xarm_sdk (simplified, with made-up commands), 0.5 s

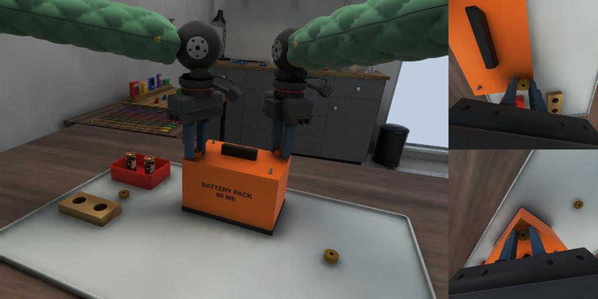R 932 -176 152, -1 1 -100, -66 -75 0, 25. L 838 -12 152, 0 1 -100, -93 36 1, 23. Camera 333 -270 389, 86 33 -38, 37 -93 5
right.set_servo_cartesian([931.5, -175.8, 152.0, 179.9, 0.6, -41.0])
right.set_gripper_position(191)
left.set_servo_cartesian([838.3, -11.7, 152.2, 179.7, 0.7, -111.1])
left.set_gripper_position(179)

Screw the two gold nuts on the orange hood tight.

right.set_servo_cartesian([933.2, -177.3, 151.9, 179.6, 0.2, -99.1])
right.set_gripper_position(268)
left.set_servo_cartesian([838.2, -14.6, 151.4, 179.5, -0.3, -147.8])
left.set_gripper_position(288)
